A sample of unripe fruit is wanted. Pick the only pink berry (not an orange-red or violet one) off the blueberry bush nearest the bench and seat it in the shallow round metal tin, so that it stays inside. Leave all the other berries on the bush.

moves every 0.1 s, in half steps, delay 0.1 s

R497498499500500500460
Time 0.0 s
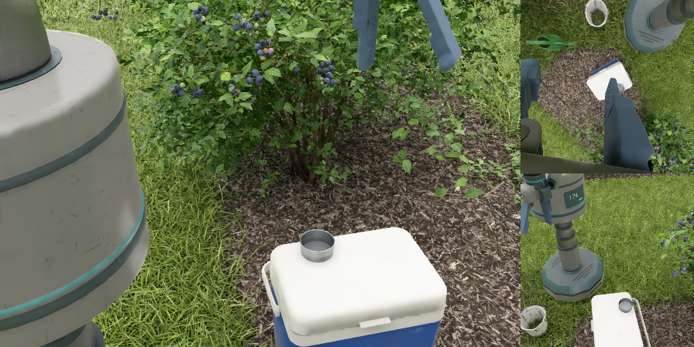C533 R534564412500600500417500555090e477425400

R491502510501496497460
R483508526503490492460
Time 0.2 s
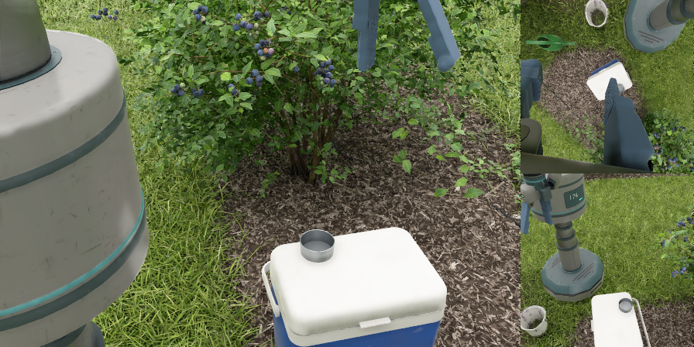C533 R534564412500600500417500555081e477425400

R470516544506484487460
R463522558506478483469
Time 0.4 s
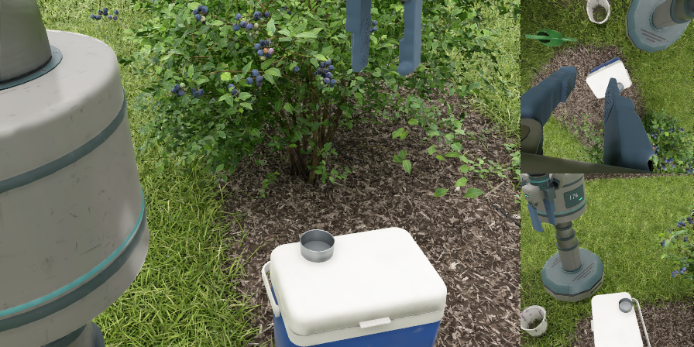C533 R532566416504600502414502551043e476425402

R460526566507474480500
R456528572507470480500
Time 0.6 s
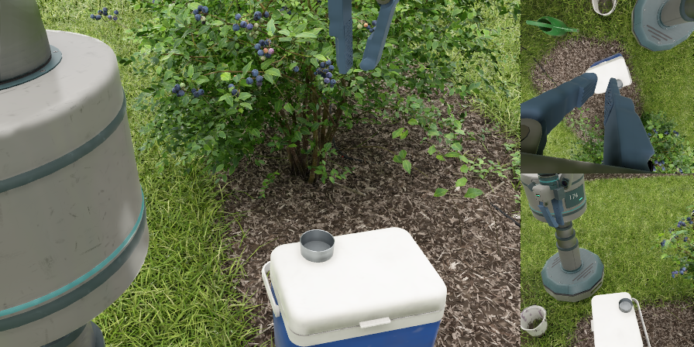C533 R528569423510599504410508543018e475424404

R456530572506468478500
R456530574504468479500
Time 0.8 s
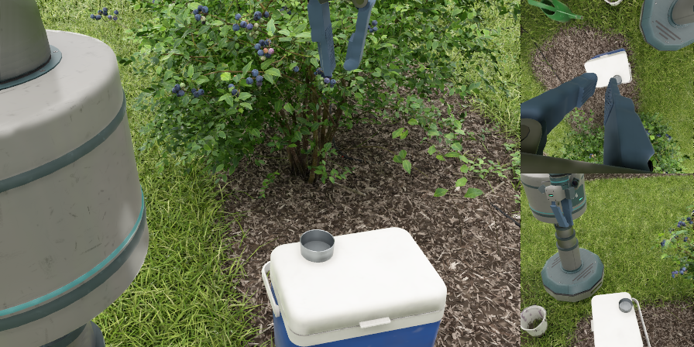C533 R524572431517598508407514533018e473424409

R456528574503470480500
R458526573502470478500
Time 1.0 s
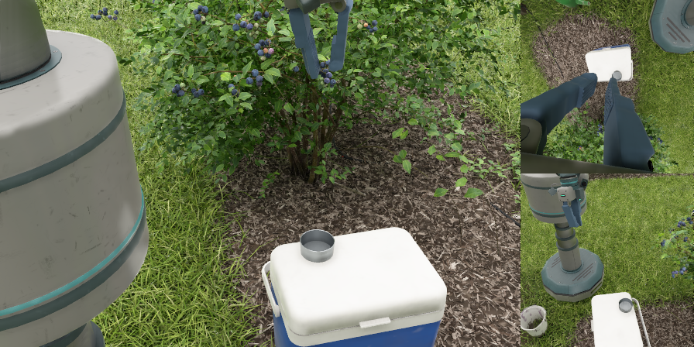C533 R519576438524596512405521522018e473425414

R458524573502468478500
R460524572502468478500
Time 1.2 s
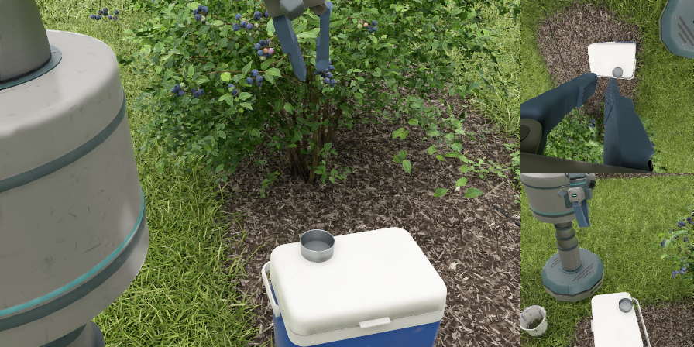C533 R516578444529595514405527514018e473427420

R463524569500468478500
R464524566500470478500
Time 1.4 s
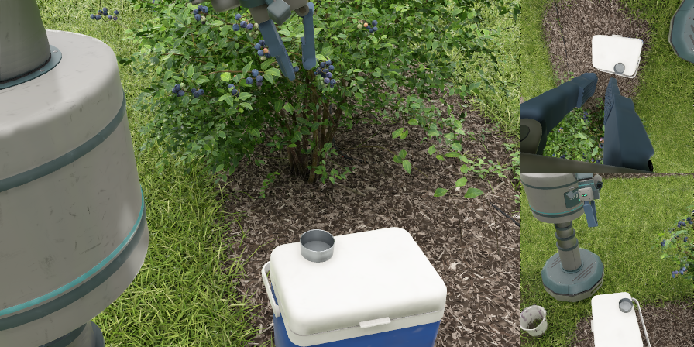C533 R511582454536591518407537500018e472430427

R466522565502470478500
R465522564501470476500
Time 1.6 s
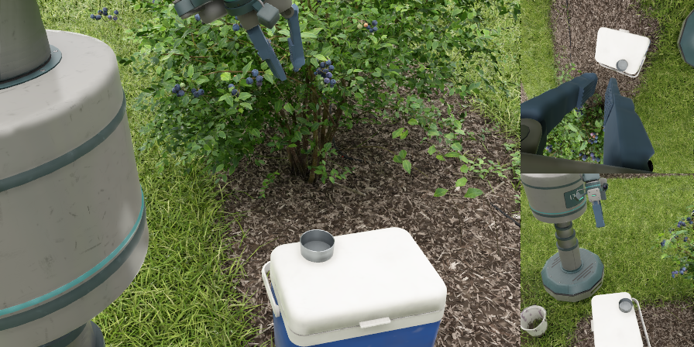C533 R509584459540589521410542492018e471434435

R467522563499470477500
R470522564498470475500
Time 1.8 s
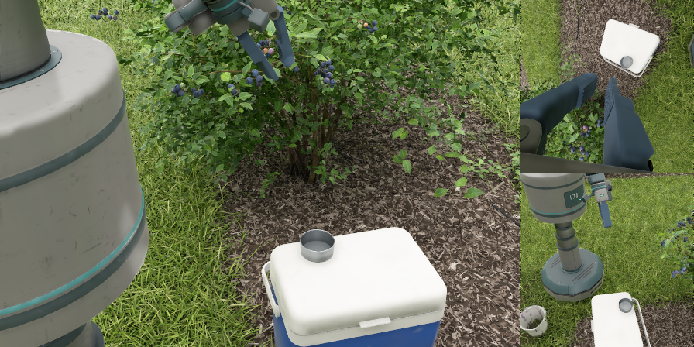C533 R504587468546584527417552480018e470438443

R472522563500472474500
R472522563502472473500
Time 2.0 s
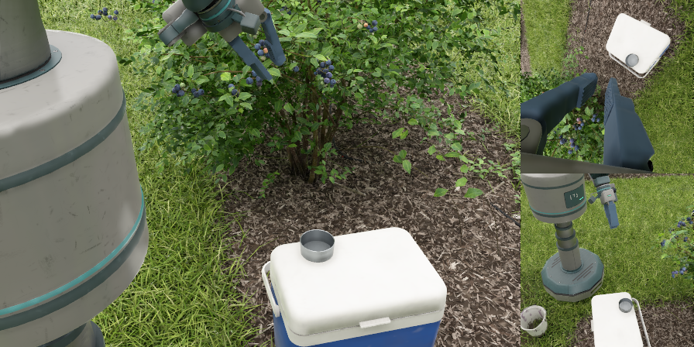C533 R501590475551580532425559470018e468443451

R474520564504474473500
R476520564503474471500
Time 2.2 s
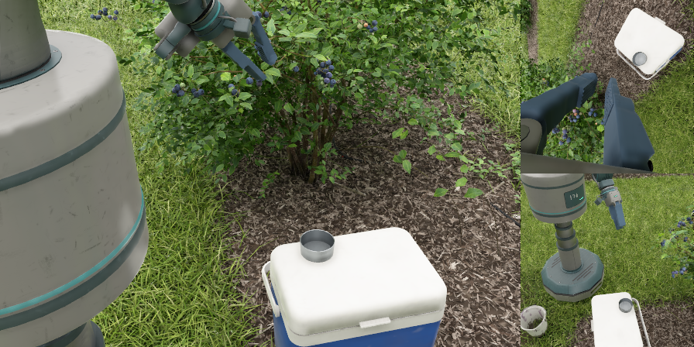C533 R498593482555574537435567464018e465449458

R478520563503476471500
R479518565505478470500
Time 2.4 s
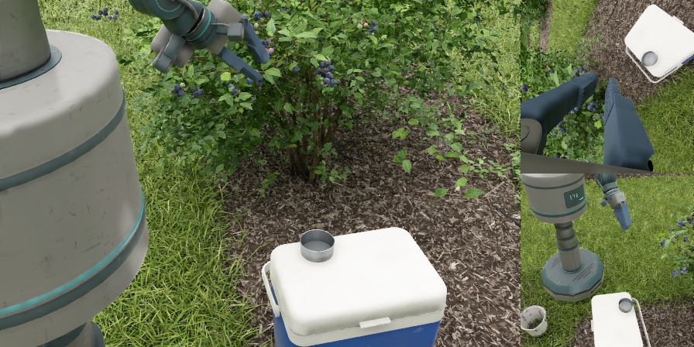C533 R496595490559568543446574459018e462456466

R482518563506480467500
R485518564508480467500
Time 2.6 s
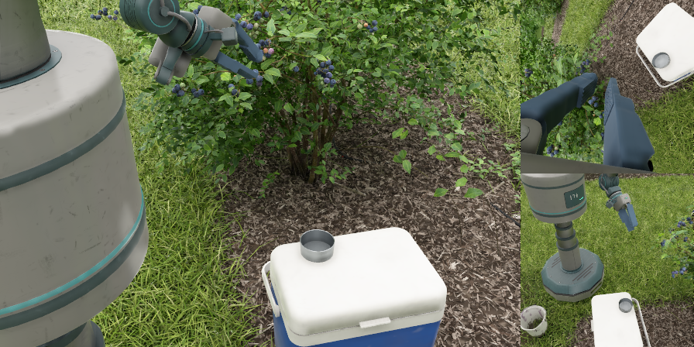C533 R494597497563560549458580456018e458463472

R489516565511482468500
R491514564513486467500
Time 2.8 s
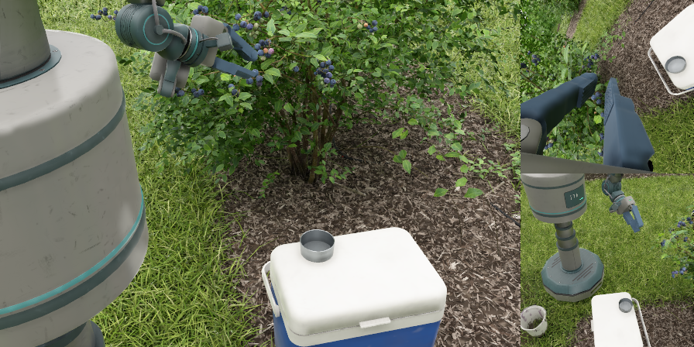C533 R493599502566553554469584456018e455472478

R499510561514490466500
R502508559516492465500
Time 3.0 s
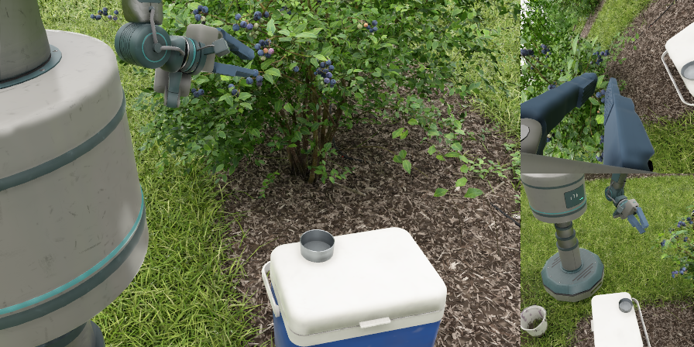C533 R492601511569539561485590459018e452481482

R511506554517494467500
R519504548518498469500
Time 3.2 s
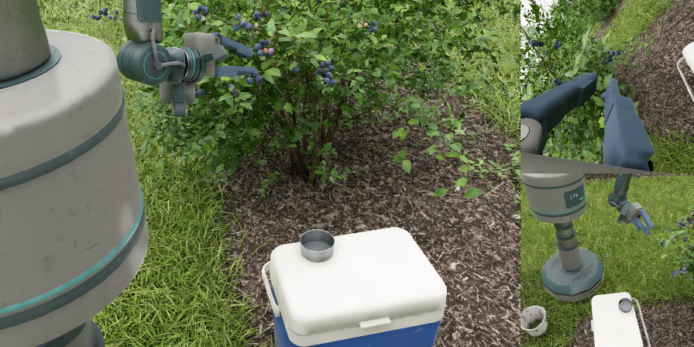C533 R492602516571530563495593463018e449490485

R523500536517500474500
R520498524515502479500
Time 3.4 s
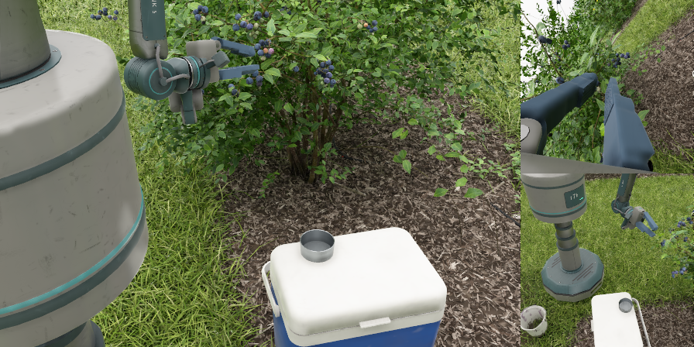C533 R495603523574514566508595470018e449498486

R520496518509502486500
R522498517
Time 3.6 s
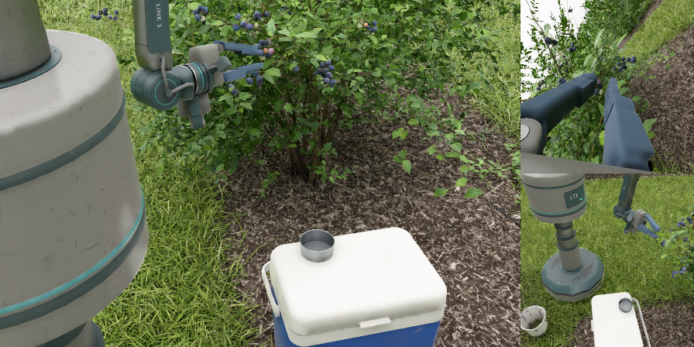C533 R496603525575507566514596474018e450505487

R517496510
R508498503
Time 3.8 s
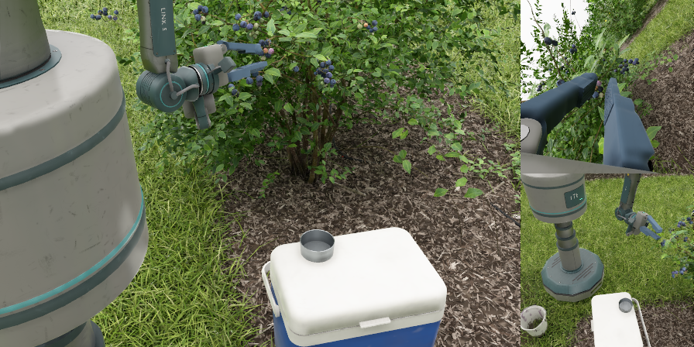C533 R499603527576504565516596476018e451507486

hold
hold
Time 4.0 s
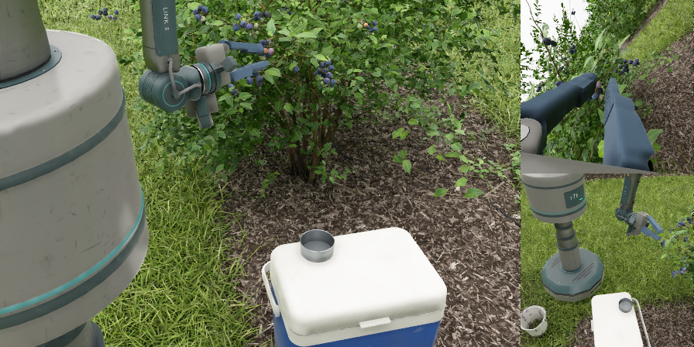C533 R500603528576504565516596475018e452507486

R499496498
hold
hold
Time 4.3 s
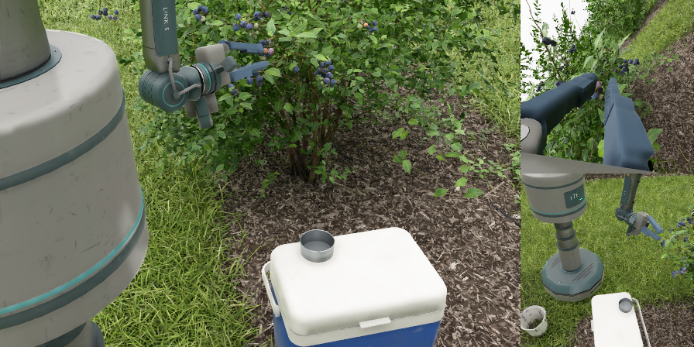C533 R500603528576504565516596475018e452506486

R499496496
R499494496
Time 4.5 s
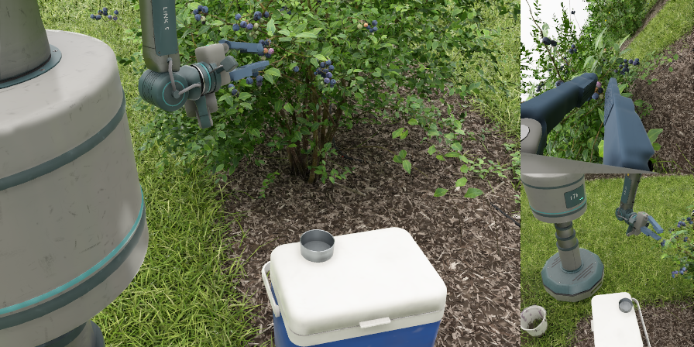C533 R500603528576504565516596475018e451506486

hold
hold
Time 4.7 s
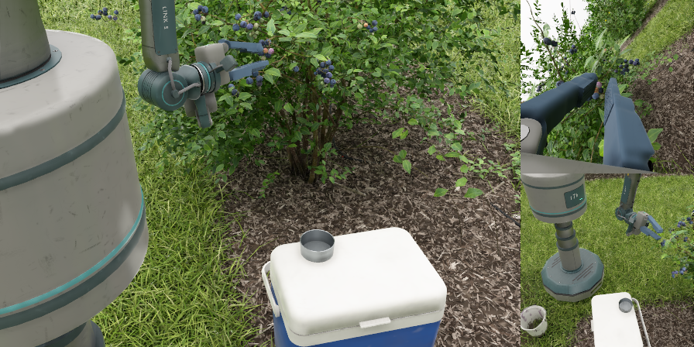C533 R499602528575504565516596475018e451506486

hold
R515498526
R530500553
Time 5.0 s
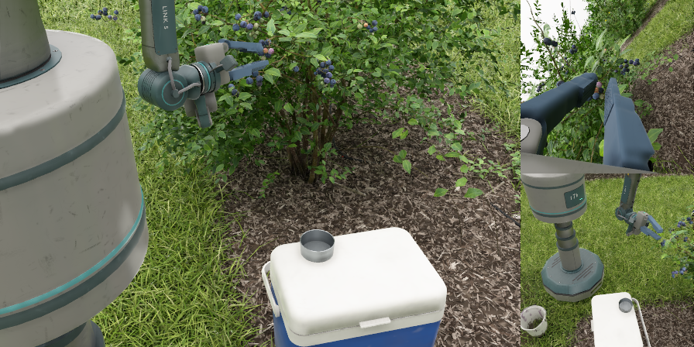C533 R499602528575504565516596475018e451506486

R536500552
R533500534
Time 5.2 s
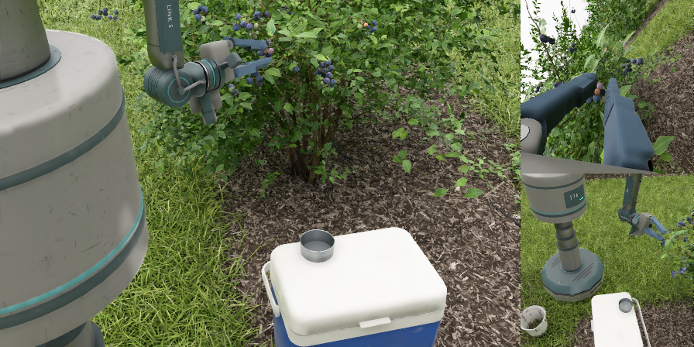C533 R503602534576504565516596476018e452506486

R527498519
R519498514
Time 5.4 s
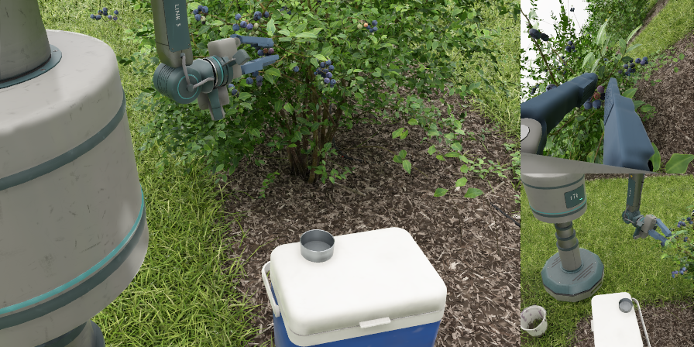C533 R506603538576504565516596476018e454507485

R512498508
R508500503
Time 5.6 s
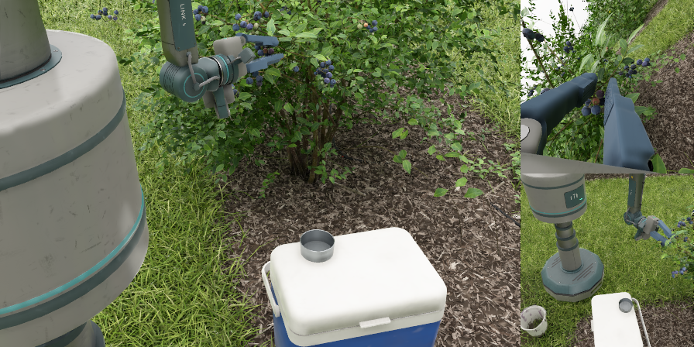C533 R508603540576504565516596476018e455507485

R504498500
hold
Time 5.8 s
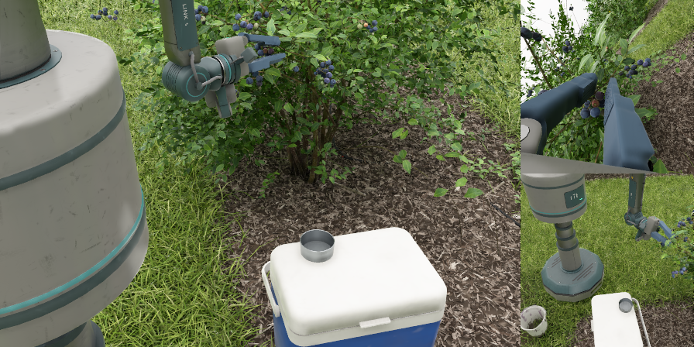C533 R509603540575504565516596475018e456507485

hold
hold
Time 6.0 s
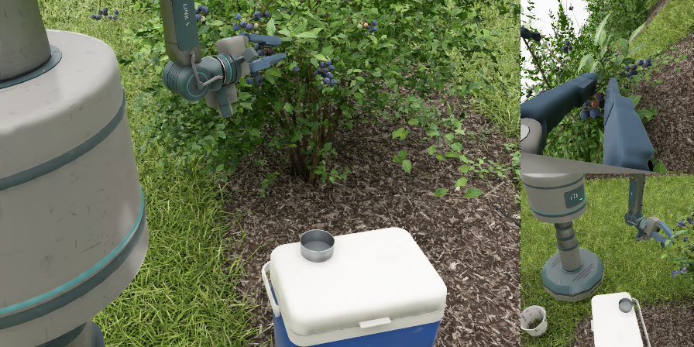C533 R510603541575504565516596475018e456507485

R500496500
hold
hold
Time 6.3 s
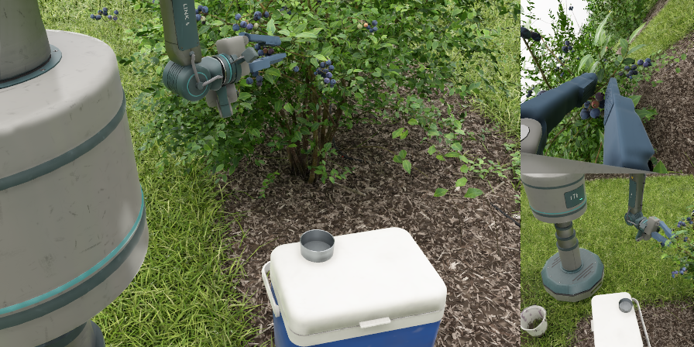C533 R510603541575504565516596475018e456507485

R499496498500500500494
hold
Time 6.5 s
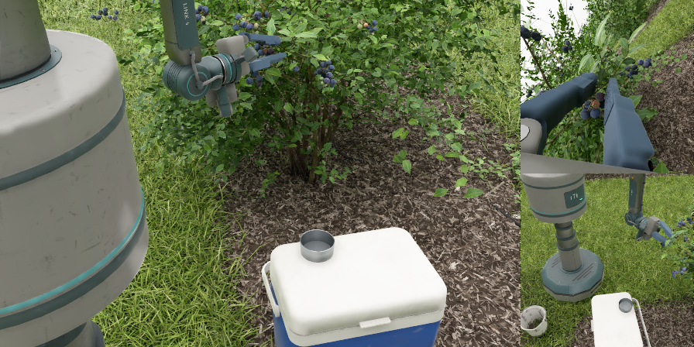C533 R510603541575504565516596475018e456507485

hold
hold
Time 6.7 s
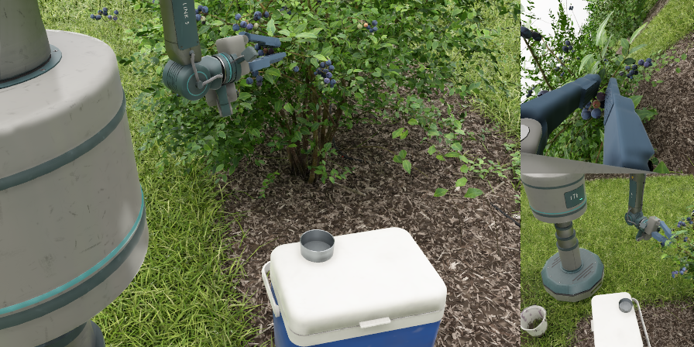C533 R509603541575504565516596475013e456507485

hold
R499496496
hold
R498496494
R497498493
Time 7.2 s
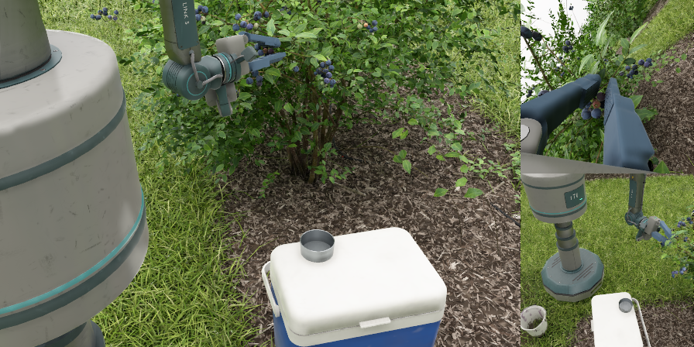C533 R509603541575504565516596475013e456507485

R495498493
R495498493
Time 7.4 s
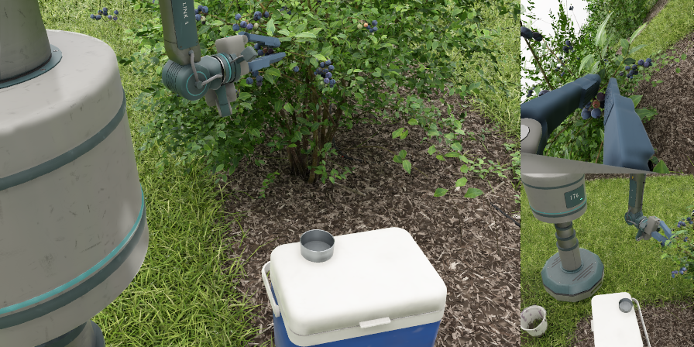C533 R509603540576504565516596475013e456507485

R496496495
R495496493
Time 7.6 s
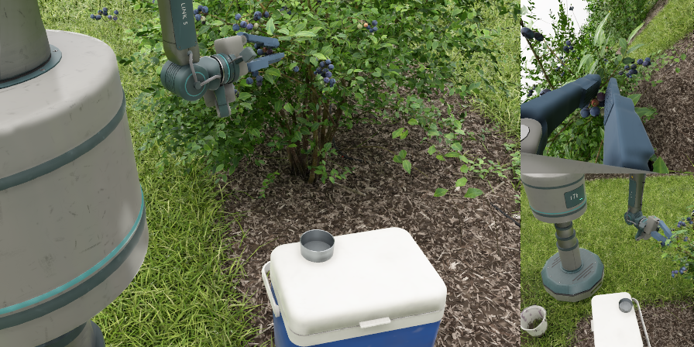C533 R509603540575504565516596475012e456507485

R489496489
R483496483
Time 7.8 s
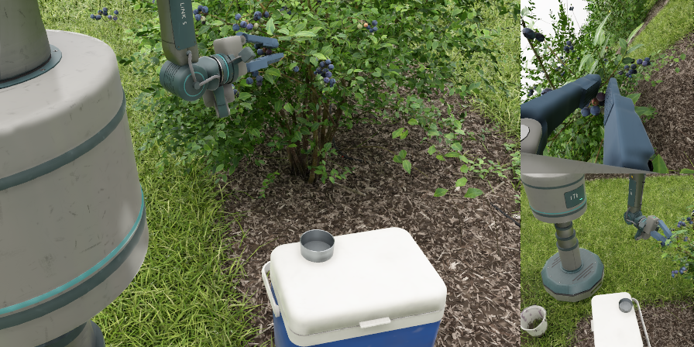C533 R508602539575504565516596475012e455507485

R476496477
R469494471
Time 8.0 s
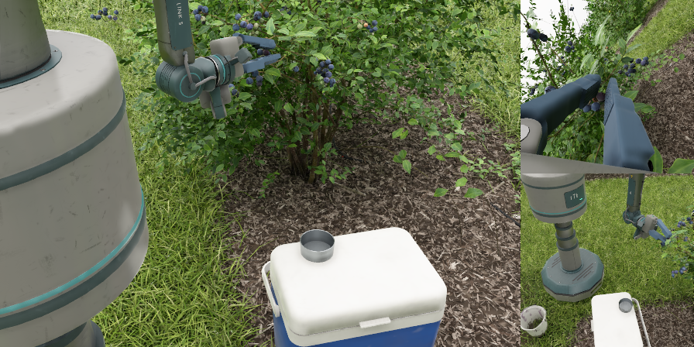C533 R506602537575504565516596475012e454506485

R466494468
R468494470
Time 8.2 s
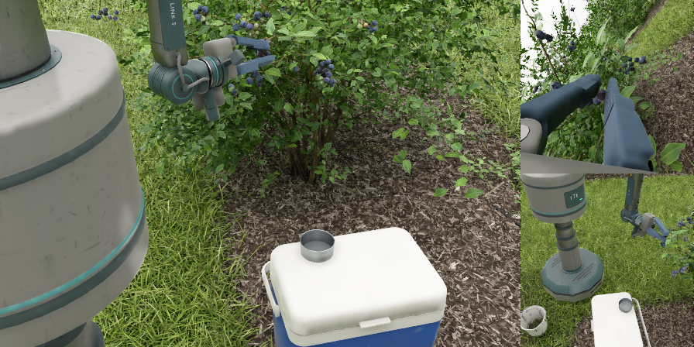C533 R502602534575504566516596475012e452506486

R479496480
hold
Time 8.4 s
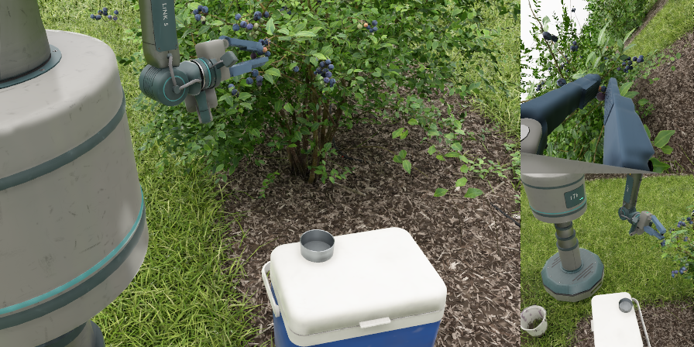C533 R499602532575504566516596475013e450505487

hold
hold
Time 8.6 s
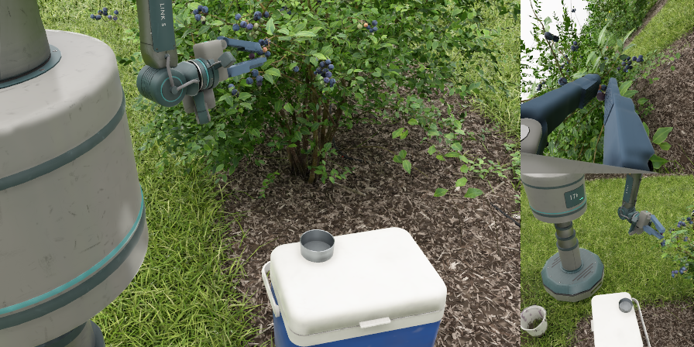C533 R498602531575504566516596475013e450505487

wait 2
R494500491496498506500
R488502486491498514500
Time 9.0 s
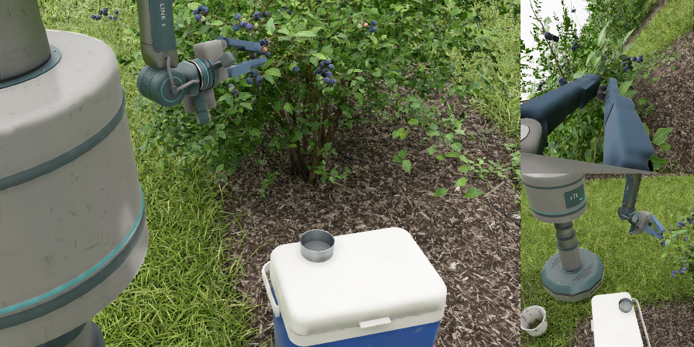C533 R498602531575505566516596475013e450505487

R487508477487498520500
R487514473484498526500
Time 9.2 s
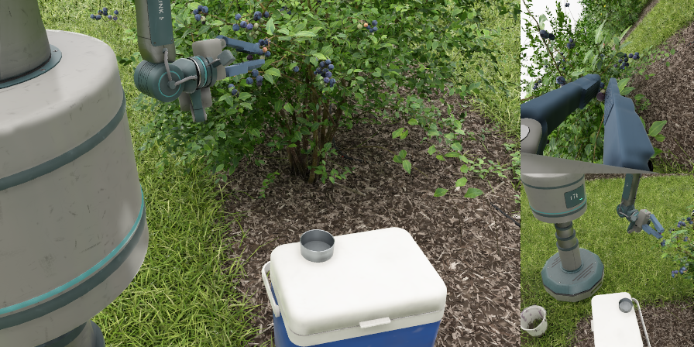C533 R497603529574512566510595471013e449502487

R495524465481498529500
R502532462483502533500
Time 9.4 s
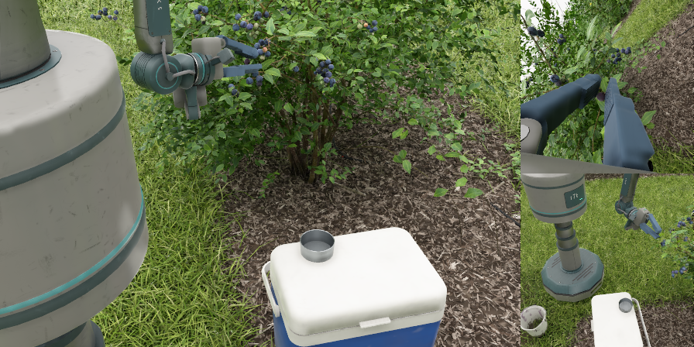C533 R495605526572524566501594465012e450497486

R508538462484504535500
R512540465484506535500
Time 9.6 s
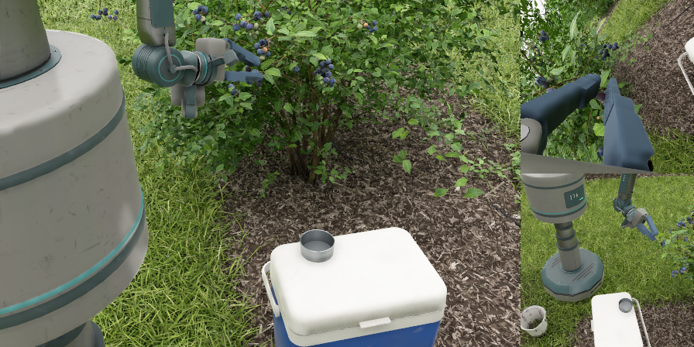C533 R496609522569536563489591460012e452493485

R518544465486508534500
R521544468486510536500
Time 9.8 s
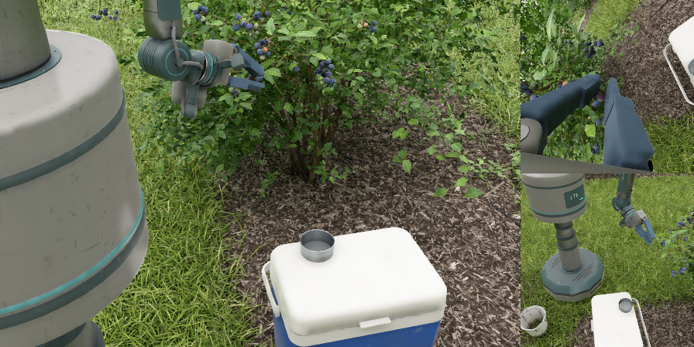C533 R497614519565548559477586455012e456489483

R521546468486510536500
R524546469486512536500
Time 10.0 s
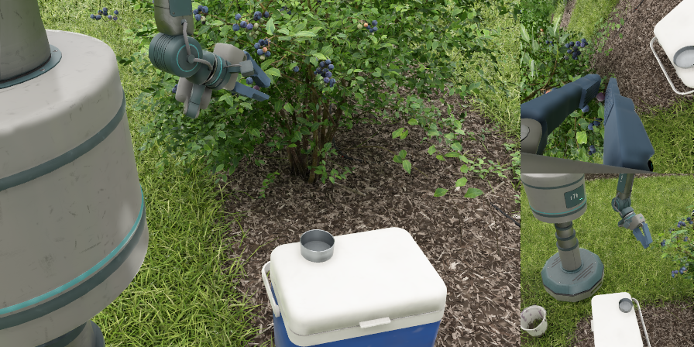C533 R500619515560559554464580452012e460487480

R527548470487512533500
R527548470487512533500
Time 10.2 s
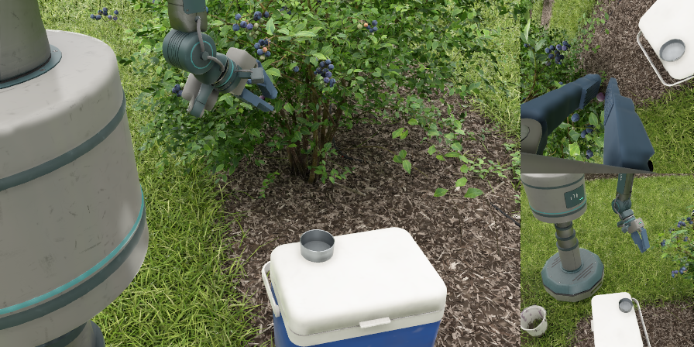C533 R503624512554569548452572450012e465486478

R527552470486512534500
R529552471486512534500
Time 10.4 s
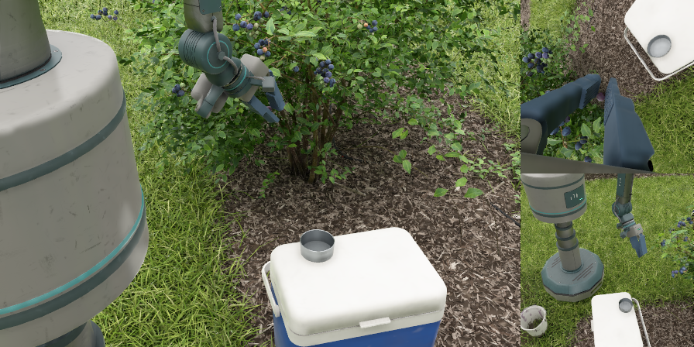C533 R505629510549575544444566449012e470486475

R529554471486514534500
R531556470483514533500
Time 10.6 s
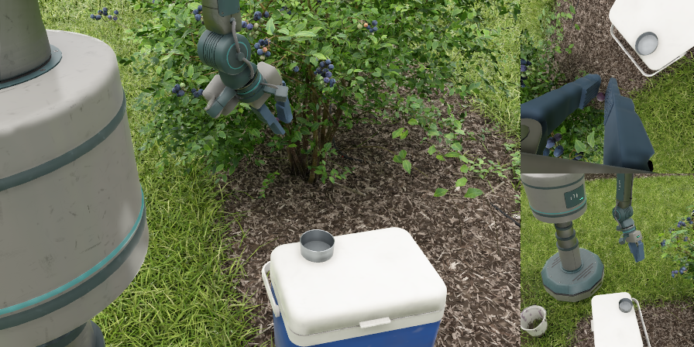C533 R509636506539585536432553449012e476488472

R532562472482512531500
R530560473482510531500
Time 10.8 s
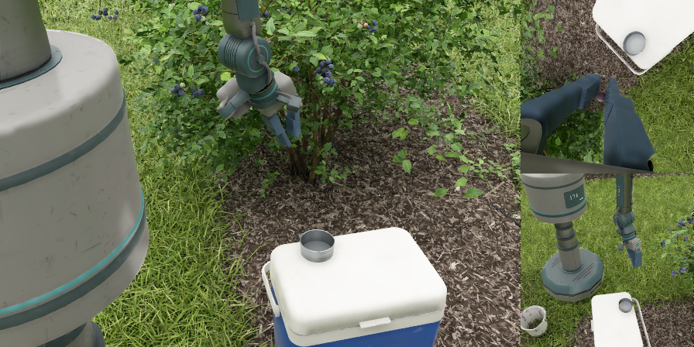C533 R513643503530591529424541450012e481491469

R523548478486508523500
R517532483488506513500
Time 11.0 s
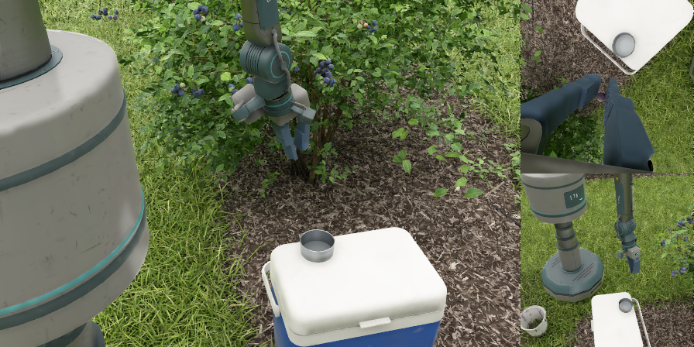C533 R515648501522595523419531450012e485496466

R511526489491504510500
R511524489491502510500
